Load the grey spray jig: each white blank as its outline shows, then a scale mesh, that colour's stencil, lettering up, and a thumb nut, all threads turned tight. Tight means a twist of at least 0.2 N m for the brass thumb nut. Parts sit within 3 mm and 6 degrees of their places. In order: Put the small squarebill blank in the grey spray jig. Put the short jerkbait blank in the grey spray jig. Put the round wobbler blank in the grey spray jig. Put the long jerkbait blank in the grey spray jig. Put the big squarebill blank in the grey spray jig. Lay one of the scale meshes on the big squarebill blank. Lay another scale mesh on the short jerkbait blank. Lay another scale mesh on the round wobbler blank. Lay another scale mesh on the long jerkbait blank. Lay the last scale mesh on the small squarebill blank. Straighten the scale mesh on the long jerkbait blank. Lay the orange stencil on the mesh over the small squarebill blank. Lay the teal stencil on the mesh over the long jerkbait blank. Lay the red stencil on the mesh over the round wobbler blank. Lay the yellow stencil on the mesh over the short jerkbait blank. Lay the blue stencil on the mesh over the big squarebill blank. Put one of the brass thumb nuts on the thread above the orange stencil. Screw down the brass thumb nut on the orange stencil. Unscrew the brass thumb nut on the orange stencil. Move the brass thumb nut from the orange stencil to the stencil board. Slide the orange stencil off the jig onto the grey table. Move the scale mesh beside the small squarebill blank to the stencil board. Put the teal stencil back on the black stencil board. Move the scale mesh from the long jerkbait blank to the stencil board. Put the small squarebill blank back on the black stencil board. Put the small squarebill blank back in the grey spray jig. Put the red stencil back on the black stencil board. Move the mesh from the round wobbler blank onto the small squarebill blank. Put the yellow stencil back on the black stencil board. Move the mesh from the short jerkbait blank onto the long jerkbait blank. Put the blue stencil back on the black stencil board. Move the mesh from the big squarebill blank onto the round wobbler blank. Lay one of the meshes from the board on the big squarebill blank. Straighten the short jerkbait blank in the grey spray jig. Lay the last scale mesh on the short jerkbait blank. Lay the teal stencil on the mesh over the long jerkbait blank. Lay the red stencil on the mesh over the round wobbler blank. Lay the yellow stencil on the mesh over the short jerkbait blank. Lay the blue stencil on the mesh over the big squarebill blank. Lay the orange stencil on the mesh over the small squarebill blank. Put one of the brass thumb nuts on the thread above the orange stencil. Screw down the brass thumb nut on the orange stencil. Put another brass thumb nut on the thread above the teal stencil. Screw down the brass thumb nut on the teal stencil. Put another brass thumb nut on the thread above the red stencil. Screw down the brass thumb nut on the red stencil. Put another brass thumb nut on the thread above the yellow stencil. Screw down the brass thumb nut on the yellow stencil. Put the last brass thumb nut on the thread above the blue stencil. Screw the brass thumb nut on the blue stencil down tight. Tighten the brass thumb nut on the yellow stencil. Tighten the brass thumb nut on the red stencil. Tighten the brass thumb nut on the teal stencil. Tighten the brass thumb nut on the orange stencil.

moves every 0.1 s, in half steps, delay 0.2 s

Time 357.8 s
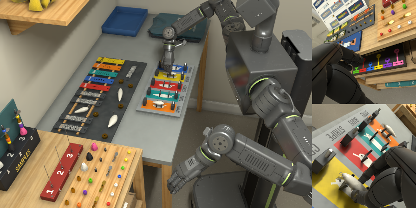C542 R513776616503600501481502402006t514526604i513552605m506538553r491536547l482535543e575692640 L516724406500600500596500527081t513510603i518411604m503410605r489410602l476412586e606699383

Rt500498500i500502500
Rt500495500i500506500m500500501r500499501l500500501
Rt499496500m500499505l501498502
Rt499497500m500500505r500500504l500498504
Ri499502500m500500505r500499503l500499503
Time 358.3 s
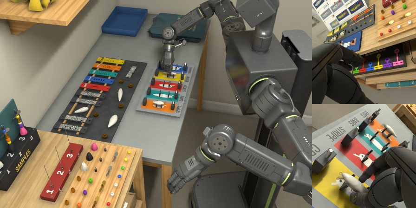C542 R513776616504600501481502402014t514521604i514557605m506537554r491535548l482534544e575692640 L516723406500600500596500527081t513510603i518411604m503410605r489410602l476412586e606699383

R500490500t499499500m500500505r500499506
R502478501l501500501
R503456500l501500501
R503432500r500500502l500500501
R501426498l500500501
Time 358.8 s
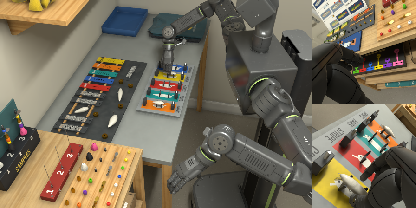C542 R513773616504600501481502402016t513520604i513559605m506537562r491534554l482533547e577691640 L516724406500600500596500527081t513510603i518411604m503410605r489410602l476412586e606699383

R503436500l500500501
R503458500l500500501
Rl500500501
R500492500l501500501
Rl501500501
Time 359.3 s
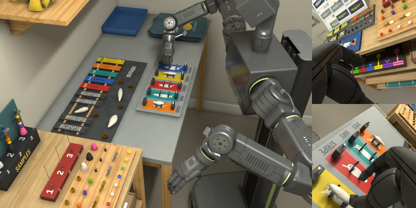C542 R514761616504600501481502402016t513520604i513559605m506537562r491534555l481533549e581689640 L516724406500600500596500526081t513510603i518411604m503410605r489410602l476412586e606699383

hold
Rl500500501
B500499501
B501494509
B503484522
B506474537
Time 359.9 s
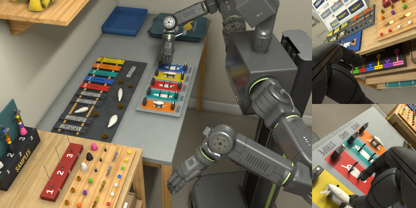C542 R513761616504600501481502402016t513520604i513559605m506537562r491534555l482533550e580689640 L516724406500600500596500527081t513510603i518411604m503410605r489410602l476412586e607699384

B508465549
B510458559
B511453566
B512450570
B513450571
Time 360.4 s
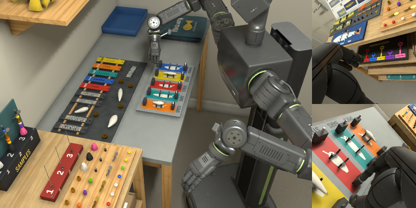C542 R490761616504600501498501400016t513520604i513559605m506537562r491534555l482533550e548689653 L530723410500600500590500543081t513510603i518411604m503410605r489410602l476412586e624699407

B513452569
B511456563
B509462554
B507470543
B504479530
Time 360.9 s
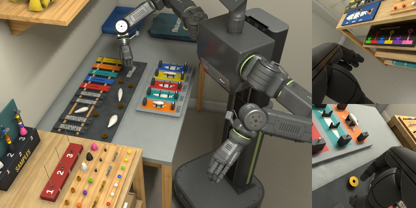C542 R456761609504600502524501403016t513520604i513559605m506537562r491534555l482533550e504689659 L547723420500600500576500565081t513510603i518411604m503410605r489410602l476412586e639699439

B502489515
hold
hold
hold
hold
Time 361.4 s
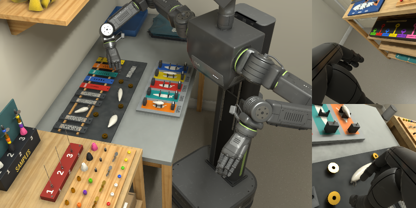C542 R447761605503600503531502405016t513520604i513559605m506537562r491534555l482533550e494689659 L552723423500600500571500570081t513510603i518411604m503410605r489410602l476412586e641699447

hold
R500488503t500496500i500504500
R502478501
R499476494
R492484487
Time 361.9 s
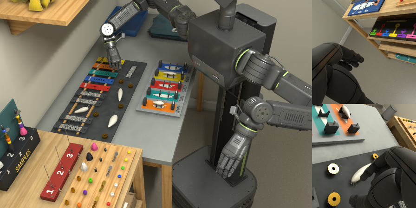C542 R447760605503600503531501405018t513518604i513561605m506537562r491534555l482533550e495689659 L552723423500600500571500570081t513510603i518411604m503410605r489410602l476412586e641699447

R475494469
R456502448
R436508421497498500500
R421510402496496502500
R411510388
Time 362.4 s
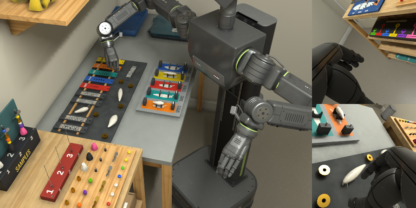C542 R442758599503600503531501405022t513516604i513563605m506537562r491534555l482533550e487691655 L552723423500600500571500570081t513510603i518411604m503410605r489410602l476412586e641699447

R408512383495496504500
R406512381495496504500
R408514383495496504500e414534384
R408518383495496504500e420530369
R411526388e431530360
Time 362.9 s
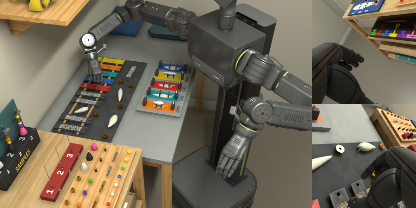C542 R423761575503600500534499406022t513516604i513563605m506537562r491534555l482533550e467699634 L552724423500600500571500570081t513510603i518411604m503410605r489410602l476412586e641699447

R427540407498498503500
R445550430498498503500
R468550459
R486544482
R496528495
